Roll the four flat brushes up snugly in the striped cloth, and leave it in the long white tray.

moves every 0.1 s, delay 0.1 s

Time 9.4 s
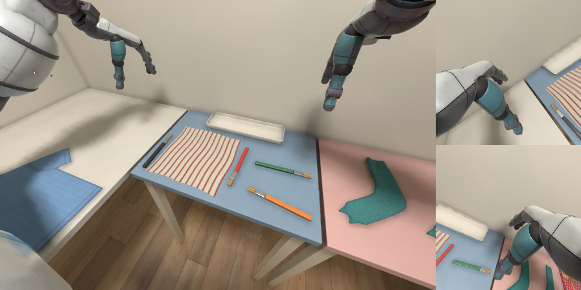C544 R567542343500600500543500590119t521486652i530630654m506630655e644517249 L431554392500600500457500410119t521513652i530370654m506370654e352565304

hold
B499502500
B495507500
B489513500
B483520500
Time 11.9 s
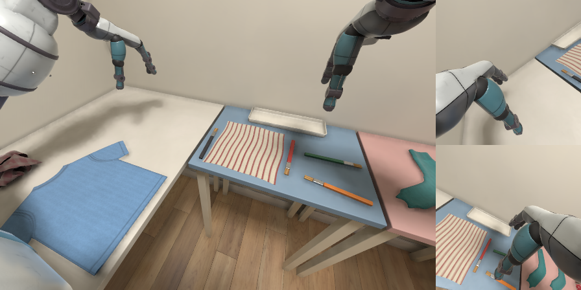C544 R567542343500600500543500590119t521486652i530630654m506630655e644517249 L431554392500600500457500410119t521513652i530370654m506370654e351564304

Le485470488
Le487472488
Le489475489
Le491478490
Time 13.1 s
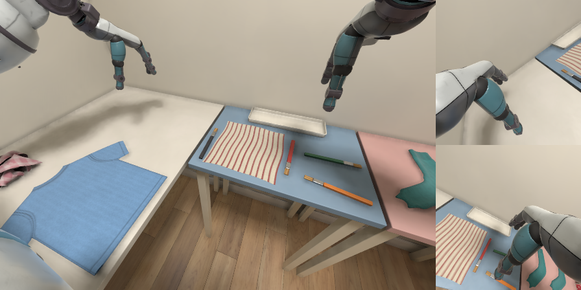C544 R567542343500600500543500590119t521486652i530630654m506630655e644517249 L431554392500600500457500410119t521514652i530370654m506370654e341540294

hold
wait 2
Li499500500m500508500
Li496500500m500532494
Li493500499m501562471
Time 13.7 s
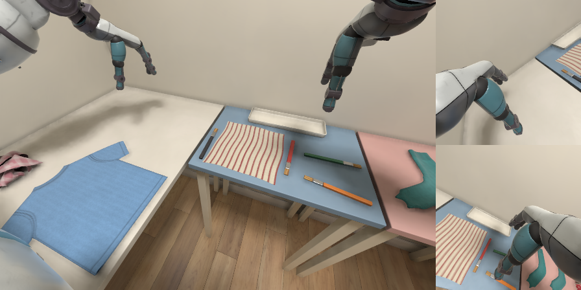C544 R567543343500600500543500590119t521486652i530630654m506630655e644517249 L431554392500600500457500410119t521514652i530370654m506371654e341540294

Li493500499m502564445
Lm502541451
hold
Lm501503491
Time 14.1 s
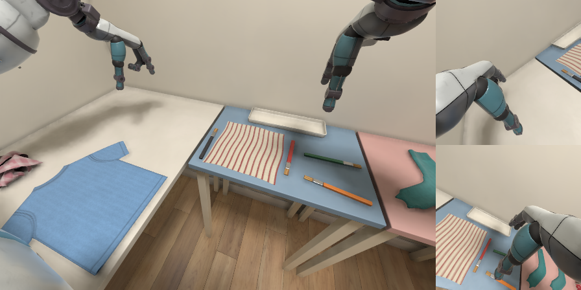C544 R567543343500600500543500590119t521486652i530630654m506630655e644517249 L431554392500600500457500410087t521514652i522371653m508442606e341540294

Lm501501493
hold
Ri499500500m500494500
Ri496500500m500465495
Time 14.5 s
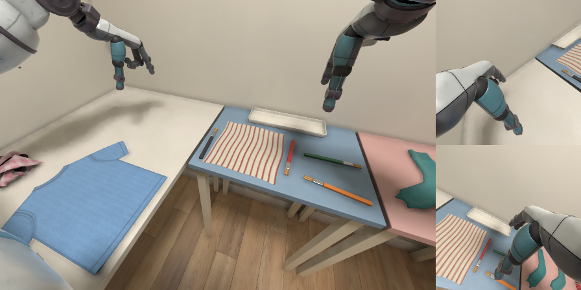C544 R567543343500600500543500590119t521486652i530630654m506630655e644517249 L431554392500600500457500410086t521514652i522371653m509445594e341540294

Ri493500499m501435470
Ri493500499m502436449
Rm503461446
Rm502487466
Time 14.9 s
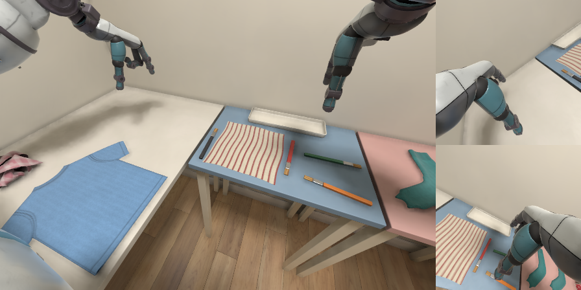C544 R567543343500600500543500590092t521486652i524629653m507568627e644517249 L431554392500600500457500410085t521514652i522371653m509446593e341540294

hold
Rm500499496
Rt500501500i500495501 Lt500499500i500505501
R504506500t500504501i500489502 L504503499500504500500t500496501i500511502
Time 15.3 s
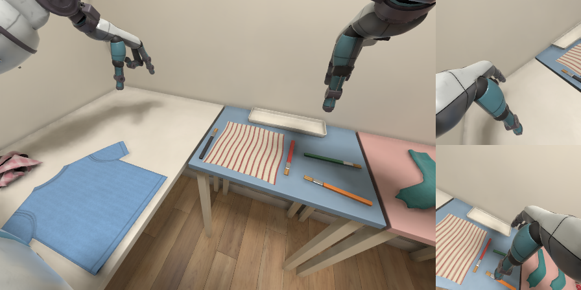C544 R567543343500600500543500590085t521486652i522629653m508555594e644517249 L431554392500600500457500410085t521514652i522371653m509446593e341540294

R509514500500499500500t500507502i500487502 L510507497500510500500t500493502i500513502
R513521501t500509501i500487501 L513510495500514500500t500491501i500513501
R514522501500498500500t500511500i500488500 L514510495500516500500t500489500i500512500
R514521501t500511500i500489500 L514510495500516500500t500489500i500511500
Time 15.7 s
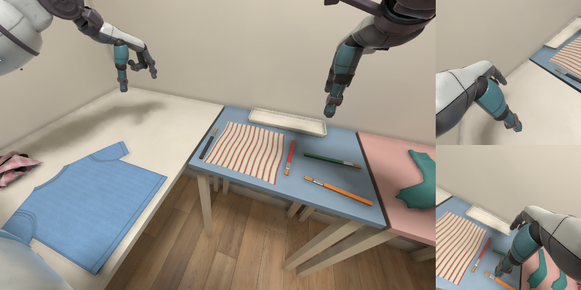C544 R570547343501600500543500591072t522493654i522616655m508555593e645520247 L434557391500600500447500415072t522507654i522384655m509446593e342539294

R513521501t500510499i500489494 L513510495500515499500t500490500i500511495
R513521501500499501500t500510500i501489489 L513511495499515499500t500490500i501511489
R513521500500498500500t500509499i502490484 L513511495499515499500t500490499i502510484
R514521500500498500500t500510494i502491486e507510487 L514510495500515500500t500490494i502509485e502484503
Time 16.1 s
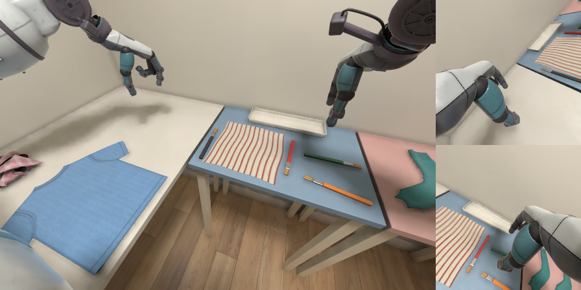C544 R576556343500600500541500591050t522506653i522599649m508555593e648526243 L440561389500600500429500429051t522494654i522401650m509446593e342535295

R514522500t501511486i502491491e507509487 L514510495500515500500t501490487i502509491e503485504
R513521501500498500500t502512481i501491496 L514510495500516500500t502489482i502509496e505482506
R513520501t502509485i501498499 L513510496500516499500t502491485i501503499e506478506
R513521501501499500500t501508492i500497500 L513511495499515499500t501491492i500503500e507479507
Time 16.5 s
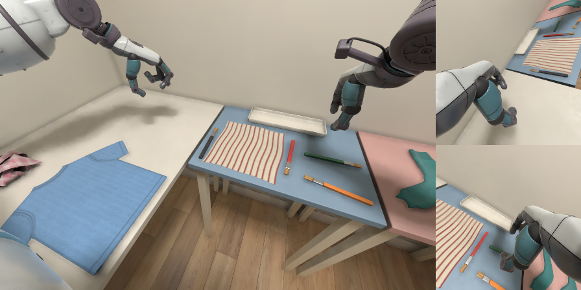C544 R581564343500600500538500592030t523521641i525588635m508555593e651530238 L446565387499600501415500447031t523480642i525412635m509446593e343527296

R513522500501499501500t500509498i500498500 L513511495499515499500t500491497i500502500e508480508
R513522500500498500500t499499503i500497499m500500499 L514511495500515500500t500501502e509481509
R513521501500498500500t500495501i500499500m500499500 L514509495500515500500t500505501i500501500e510482510
R513521501t500497499i500499500 L513510495500515500500t500503499i500501500e511481510
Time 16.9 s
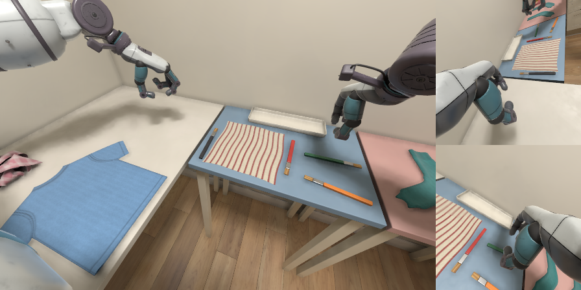C544 R587573344500600500536500593020t524530634i525585635m508555593e653535233 L451570385500600500406500467020t524471634i525416635m509446593e346518299

R514521501500499500500t501503498 L513511495499515499500t500497498e512485512
R513521501t500503499 L513510495499515499500t500497498
R513521501500498500500t500504500m500501500 L514510495500515500500t500496499
R513521500t500502499i500498499 L514511495500516500500i500502500
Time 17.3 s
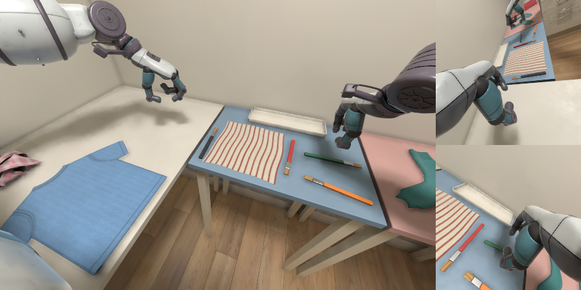C544 R592582344501600499534500594020t524528633i526584635m508554593e655539229 L457573383500600500401500488021t524472633i526416635m509446593e351512304

R513521500501499500500t501508498i501492498m500500497 L514510495500516500500t501493499i501507498m500500497
R512524500501499501500t500501500i500500501m501500500 L513510495499515500500t500499500i500499500m499500500
R512528501t500501500i500500501m500500501e503510489 L513510496499515500500t500499501m500500501
R512532501t499499501i499505501 L513511495500515500500t499500501i499496501
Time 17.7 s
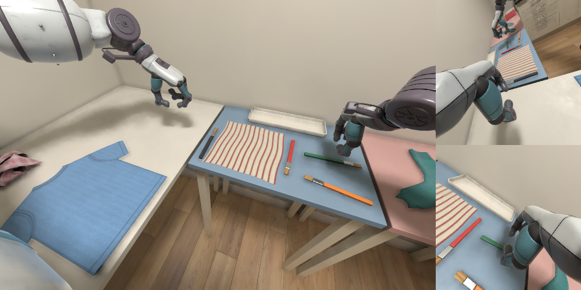C544 R597591344500600500533500595013t525533632i526579634m508554591e656544225 L462578381500600500401500511014t525467632i526421634m509445591e357507311

R511533501 L513511495500515500500
R508525500 L510508497500511500500t500499500
L505503499
hold
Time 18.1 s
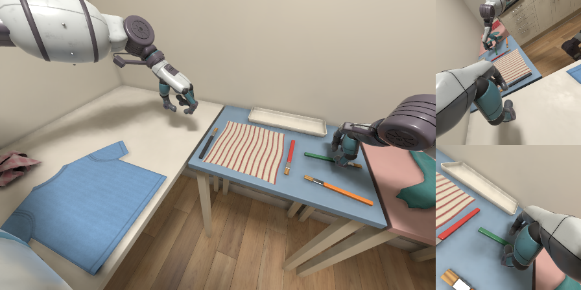C544 R601603345500600500532500595016t524533633i525584635m508554593e656549222 L468582379500600500405500530016t524467633i526416635m509446593e364505317

hold
R499500500
hold
hold
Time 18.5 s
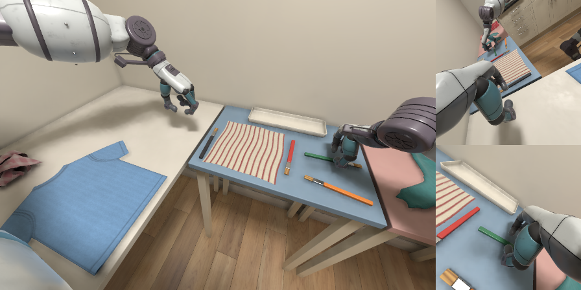C544 R602603345500600500532500595016t524533633i525584635m508554593e656549222 L468582379500600500405500531016t524467633i526416635m509446593e364504317

R501501500 L501500500
hold
hold
R500509501
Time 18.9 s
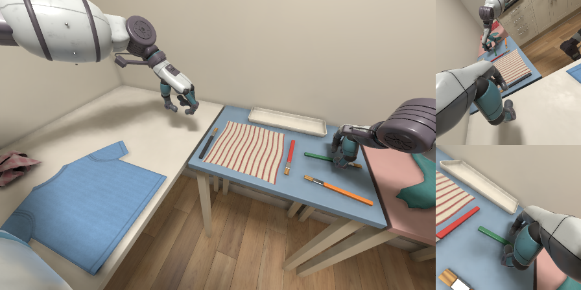C544 R602604345500600500532500595016t524533633i525584635m508554593e656549222 L468582379500600500405500531016t524467633i526416635m509446593e364504317

R500517501
R500521500e499506500
R501516500
R500509500
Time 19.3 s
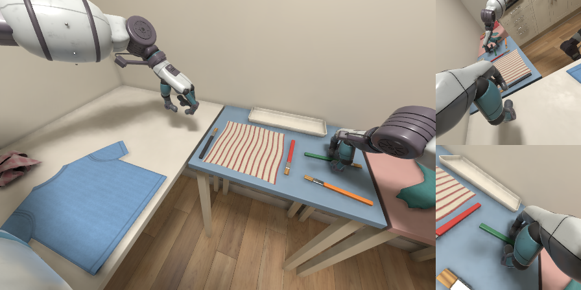C544 R602610345500600500532500595016t524533633i525584635m508554593e656551222 L468582379500600500405500531016t524467633i526416635m509446593e364504317

hold
hold
Rt501502500i500499501m500500498
R500506499t501504499i500497500m500499496
R500504499t501505499i501496500
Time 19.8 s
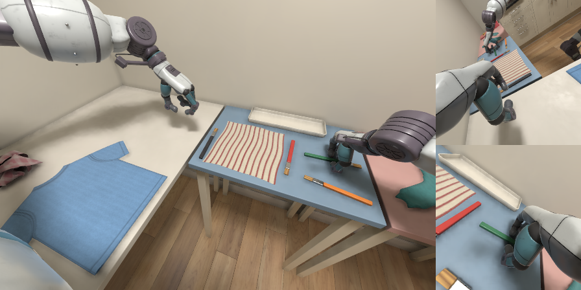C544 R602610345500600501533499595016t524533632i526584634m508554593e656552222 L468582379500600500405500531016t524467633i526416635m509446593e365505317

R500501499m500500496
R500500500t500503500i500497501m500500496
Rt500502500m500500496
Rt500502500i500498500m500500496
